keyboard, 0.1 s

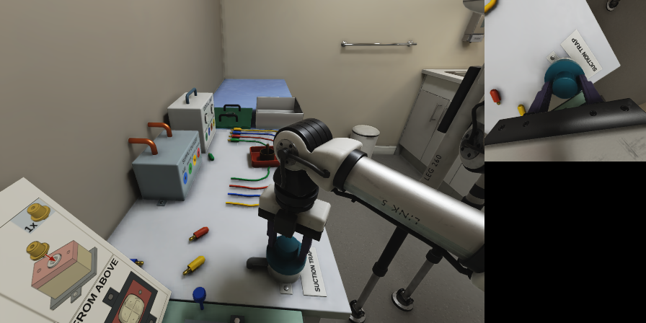R 85 367 281, 0 100 0, 85 0 -52, 53. Camera 438, -1 52 85, 100 1 0

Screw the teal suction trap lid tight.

> a1 q11
